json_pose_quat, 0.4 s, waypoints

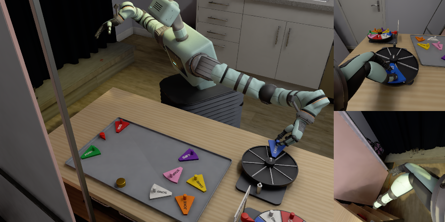R 470 -287 211, 61 68 -42, 58 -74 -34, 81, tips 13 -10 103, 18 89 104, 3 90 105. L 89 734 86, 53 -40 -74, -48 -87 13, 2, tips 15 -29 105, 14 -48 106, 5 -38 53. Base. Camera 824 1358 881, -33 -74 -59, -91 42 -2
{"right": {"position": [0.470, -0.287, 0.211], "rotation": [0.310, -0.821, -0.189, -0.441], "gripper": 0.081, "thumb": [0.013, -0.010, 0.103], "index": [0.018, 0.089, 0.104], "middle": [0.003, 0.090, 0.105]}, "left": {"position": [0.089, 0.734, 0.086], "rotation": [0.145, 0.910, -0.211, 0.327], "gripper": 0.002, "thumb": [0.015, -0.029, 0.105], "index": [0.014, -0.048, 0.106], "middle": [0.005, -0.038, 0.053]}, "base": [0.000, 0.000, 0.000]}

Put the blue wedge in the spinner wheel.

{"left": {"position": [0.089, 0.733, 0.078], "rotation": [0.148, 0.904, -0.220, 0.337], "gripper": 0.000, "thumb": [0.015, -0.036, 0.103], "index": [0.015, -0.041, 0.104], "middle": [0.005, -0.038, 0.055]}}
